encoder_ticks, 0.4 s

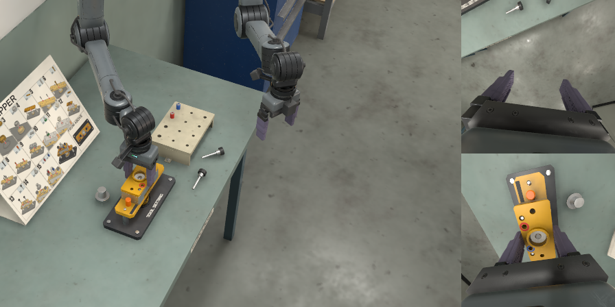R joints -19 -4 15 108 -25 -88 -111, 305 -292 120, 0 0 -100, -86 -51 0, 58. L joints 20 -8 -27 90 6 -112 22, 490 29 293, 0 0 -100, 0 100 0, 94. Torso joints 710. Base. Camera 1328 -922 1461, -51 48 -72, 62 78 8
1830,1998,2221,3273,1762,1048,784,58,2275,1959,1744,3073,2118,779,2298,94,710,0,0,2048

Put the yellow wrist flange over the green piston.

1831,1999,2219,3270,1763,1050,786,73,2275,1959,1744,3074,2118,779,2298,94,710,0,0,2048
